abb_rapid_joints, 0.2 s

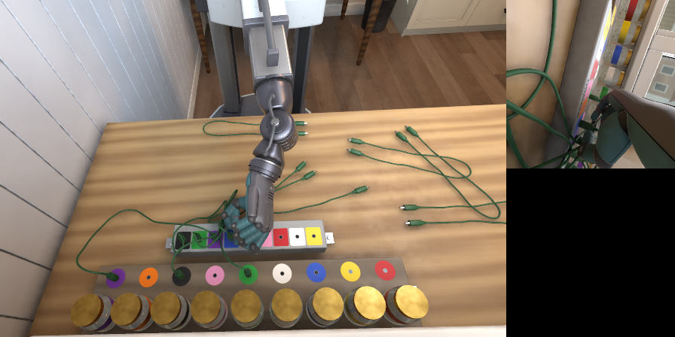R joints -13 73 104 -76 -28 13, 780 46 54, 49 -74 -46, 84 55 0, 6, tips 17 30 104, 18 66 105, 6 36 84, -9 30 75, -18 31 66. Torso joints 609. Base. Camera 964 145 582, -55 -11 -83, -13 99 -5
MoveAbsJ [-13.1,73.2,103.8,-75.5,-28.3,12.7], vmax, fine, tool0;
g_MoveTo 5.9;
Set_thumb [17.1,29.8,104.4];
Set_index [18.0,65.6,104.9];
Set_middle [6.2,35.8,84.4];
Set_ring [-8.7,30.4,75.4];
Set_little [-17.7,30.9,65.7];
Set_torso [608.8];
Set_base [0.0,0.0,0.0];

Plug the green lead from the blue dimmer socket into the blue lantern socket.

MoveAbsJ [-14.4,73.4,98.5,-75.2,-29.6,12.8], vmax, fine, tool0;
g_MoveTo 8.5;
Set_thumb [18.0,28.3,103.7];
Set_index [17.7,67.3,104.8];
Set_middle [5.9,36.3,86.0];
Set_ring [-8.7,31.4,78.4];
Set_little [-17.7,31.9,70.7];
Set_base [0.1,0.0,0.0];
